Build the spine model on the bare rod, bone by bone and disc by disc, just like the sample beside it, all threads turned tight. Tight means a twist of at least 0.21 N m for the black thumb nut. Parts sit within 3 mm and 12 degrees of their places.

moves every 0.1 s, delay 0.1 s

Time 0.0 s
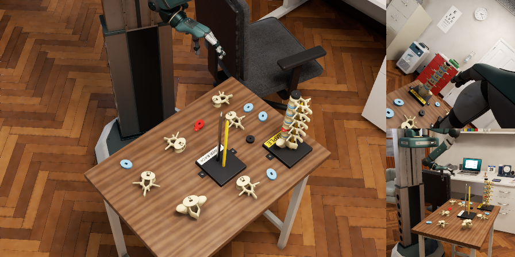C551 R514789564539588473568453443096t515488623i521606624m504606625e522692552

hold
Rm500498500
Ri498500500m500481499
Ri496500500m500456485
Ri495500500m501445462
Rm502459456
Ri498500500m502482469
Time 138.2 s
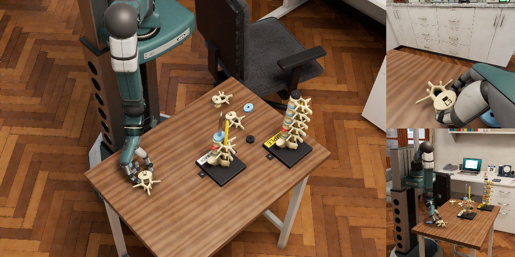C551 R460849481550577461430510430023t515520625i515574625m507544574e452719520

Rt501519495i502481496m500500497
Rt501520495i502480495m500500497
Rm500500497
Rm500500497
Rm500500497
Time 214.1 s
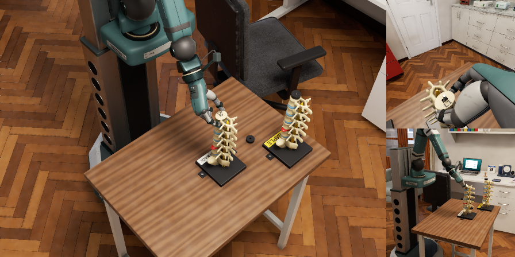C551 R521792496563577497472519406020t515522624i515569625m507545563e466679574

hold
Rt499515496i502487497
Rt500505499i500495499
Rt500499500i499501500
Rt500497500i499503500
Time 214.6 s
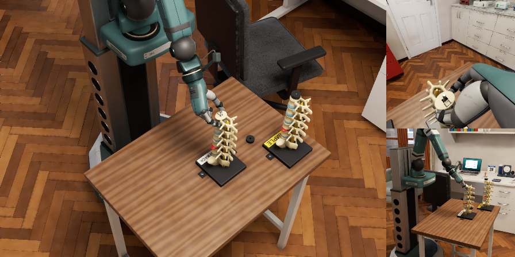C551 R521792496563577497472519406021t515521624i515570625m507545563e466679574

Rt501495500i500505500
Rt500495500i500507500m500499505
Rm500499506
Rt500499500m500500506
Rm499500506
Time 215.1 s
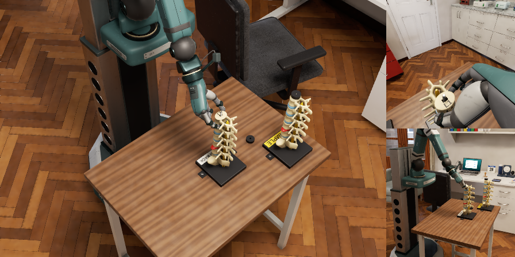C551 R521792496563577497472519406030t515515624i515577625m507544567e466679574

Rm499500505
Rm500499504
hold
hold
R499497500m500500501
R498492501500500500500
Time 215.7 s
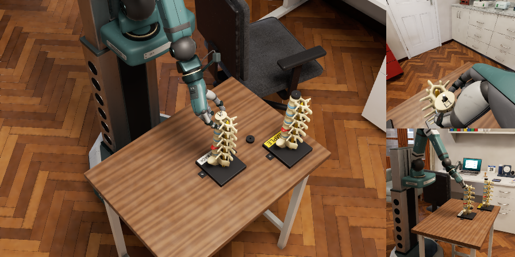C551 R521792496563577497472519406030t515516624i515578625m506543574e466679574

R493486503500501500500
R486481505500502500500
R480478507500503500500
R478478507500504500500
R482483506500504500500
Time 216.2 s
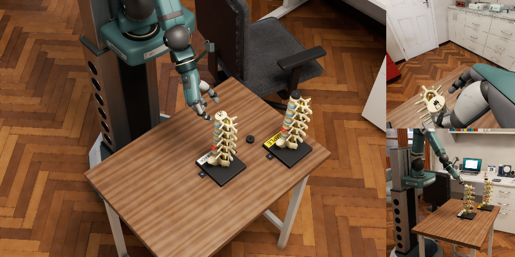C551 R514783499563577494468519407030t515516624i515578625m506543574e460677583

R487489504
R493495501
hold
hold
R500500500
B499500500
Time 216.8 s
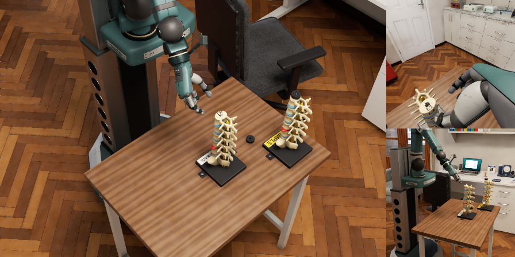C551 R509779500563578492465519408030t515516624i515578625m506543574e456676591

B491500500
B479500500
B472500500
B476500500
hold
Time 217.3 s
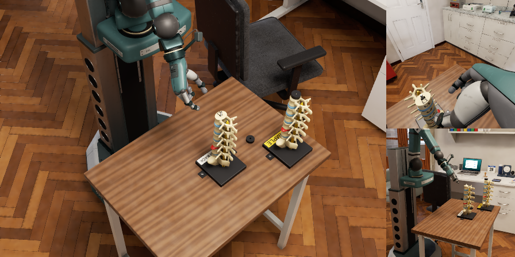C551 R505779505563578492465519408030t515516624i515578625m506543574e451676596

hold
R502501498501500500500
R500500500
hold
hold
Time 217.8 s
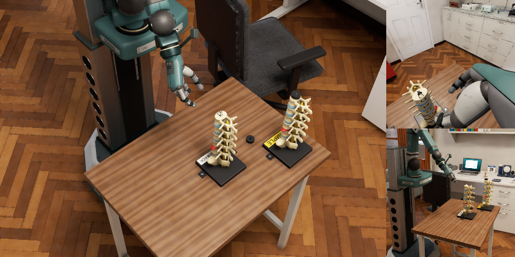C551 R503779507563578492465519408030t515516624i515578625m506543574e450676598

hold
hold
R506505504500497501500t500502500i501498500
R514511509499494502500
R525520516498489503500t500509499i501492499m500500498
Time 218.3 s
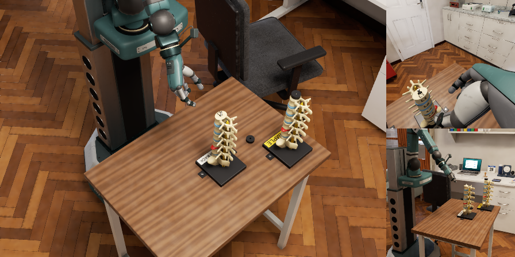C551 R505781508562578494468519407029t515516624i515577625m506543574e450676597

R535527523498485503500t500503500i500498500m500501500
R541531526497482504500t500509499i500491499m500500498
R544533528497481504500t500501500i500499500m500500501
R545536528497481504500t500509499i501491499m500500498
R544538524497482504500t500496501i500504501m500500501
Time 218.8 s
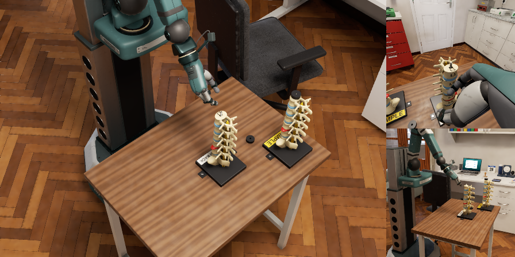C551 R521794520557582506492513401017t516524624i515570624m506543573e459678587

R540543516496484503500
R535548509496487502500
R531553502496489502500
R528555496495490503500
R525554493495490503500
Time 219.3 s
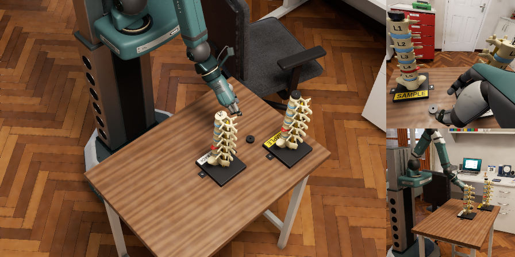C551 R540818527549586515518507402022t515521625i516573625m506543574e483691569

R523550493495491503500
R517538495496493503500
R511525496497495502500
R505512498
R501504499
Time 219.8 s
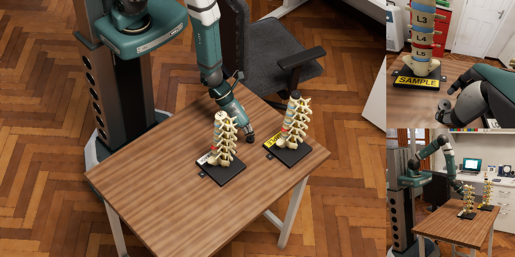C551 R550841524541590515532501405023t515521625i516573625m506543574e499710557

hold
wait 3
R500500499
hold
hold
hold
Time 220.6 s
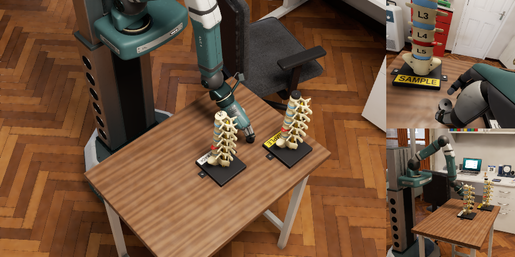C551 R550842523541590514532500405023t515521625i516573625m506543574e500711557

R500502497
R501505494
R502509493500501500500
R502513494
R501515496
R500515498
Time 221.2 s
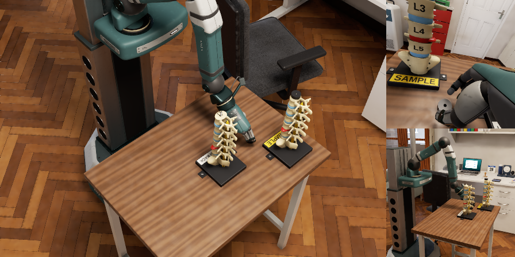C551 R551845521541590514531500405023t515521625i516573625m506543574e501714554

R499511500
R499506500
hold
hold
hold
